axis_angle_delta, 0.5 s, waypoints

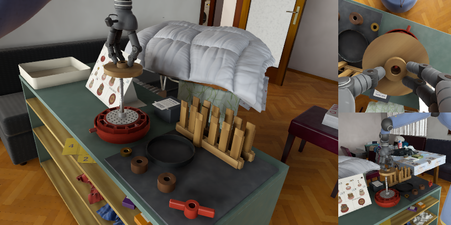R 690 191 322, -1 0 -100, -29 96 0, 36, tips 0 -30 176, 15 31 178, -15 26 177. Base. Camera 229 -636 600, 57 68 -47, 78 -62 6

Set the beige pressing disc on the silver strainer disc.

position: 0.0 2.1 -1.9; rotation: 0.92 -0.39 -0.03 0.3; gripper: 2.0; thumb: 0.0 1.8 -0.6; index: 0.0 -1.6 -0.5; middle: 0.0 -1.0 -0.3
base: 0.0 0.0 0.0
